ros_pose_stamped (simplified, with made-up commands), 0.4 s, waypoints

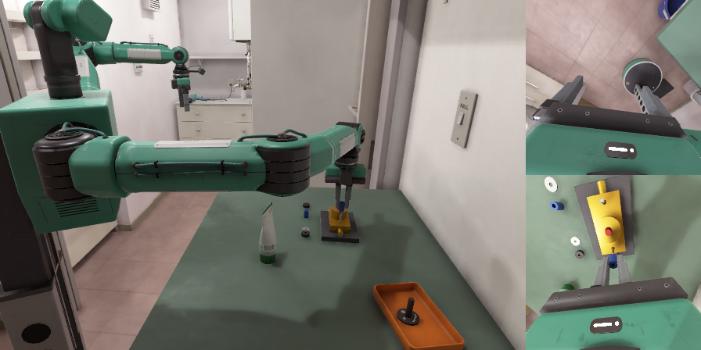R 739 -209 1117, 0 -1 -100, 86 -51 0, 15. L 419 525 1319, 0 0 -100, 0 -100 0, 110. Base. Camera 189 -931 1546, 35 86 -36, 92 -38 -1
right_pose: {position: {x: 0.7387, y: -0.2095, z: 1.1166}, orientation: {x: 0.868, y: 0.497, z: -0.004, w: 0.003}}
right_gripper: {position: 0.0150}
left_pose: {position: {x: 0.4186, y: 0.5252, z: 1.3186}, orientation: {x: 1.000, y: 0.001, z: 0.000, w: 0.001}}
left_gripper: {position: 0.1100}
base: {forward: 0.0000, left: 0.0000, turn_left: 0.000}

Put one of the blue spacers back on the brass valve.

right_pose: {position: {x: 0.7388, y: -0.2087, z: 1.1109}, orientation: {x: 0.868, y: 0.497, z: -0.004, w: 0.004}}
right_gripper: {position: 0.0101}
left_pose: {position: {x: 0.4184, y: 0.5252, z: 1.3187}, orientation: {x: 1.000, y: 0.001, z: 0.000, w: 0.000}}
